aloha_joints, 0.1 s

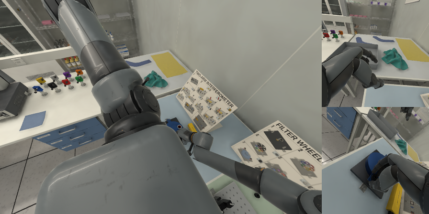R joints 81 -3 -122 80 52 -8 33, 306 253 57, -1 0 -100, -21 98 0, 25, tips 17 27 123, 25 68 125, 6 67 124, -13 40 67. L joints 36 127 -123 122 -24 -48 -134, 217 647 224, 61 22 -76, 34 -94 -1, 37, tips 17 -9 124, 27 -83 125, 6 -44 75, -13 -40 66. Torso joints 872. Base. Head 66 53. Camera 80 70 759, 25 55 -80, 91 -41 0
[0.628, 2.221, -2.143, 2.133, -0.425, -0.845, -2.341, 0.39, 0.017, -0.009, 0.124, 0.027, -0.083, 0.125, 0.006, -0.044, 0.075, -0.013, -0.040, 0.066, 1.411, -0.060, -2.127, 1.402, 0.908, -0.135, 0.571, 0.26, 0.017, 0.027, 0.123, 0.025, 0.068, 0.125, 0.006, 0.067, 0.124, -0.013, 0.040, 0.067, 0.872, 0.000, 0.000, 0.000, 1.150, 0.918]

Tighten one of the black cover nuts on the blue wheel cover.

[0.629, 2.221, -2.143, 2.131, -0.425, -0.843, -2.341, 0.39, 0.017, -0.010, 0.124, 0.027, -0.083, 0.125, 0.006, -0.044, 0.075, -0.013, -0.041, 0.066, 1.417, -0.063, -2.130, 1.401, 0.914, -0.132, 0.571, 0.26, 0.017, 0.027, 0.123, 0.025, 0.068, 0.125, 0.006, 0.067, 0.124, -0.013, 0.040, 0.067, 0.872, 0.000, 0.000, 0.000, 1.150, 0.918]
